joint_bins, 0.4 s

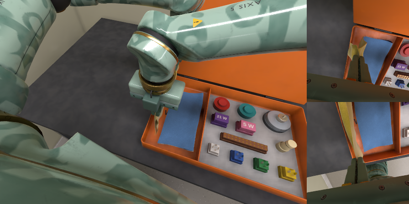R joints 120 -11 -104 100 -97 83 -107, 318 119 169, 1 0 -100, 15 -99 0, 2. L joints 106 34 -98 98 128 -103 104, 503 148 169, -2 0 -100, 15 -99 0, 2. Torso joints 292. Base. Head 29 57. Camera 146 33 514, 47 26 -84, 48 -88 0

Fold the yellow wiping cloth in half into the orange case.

117 125 117 127 121 119 134 2 115 128 127 129 110 140 125 0 128 128 128 128 128 128
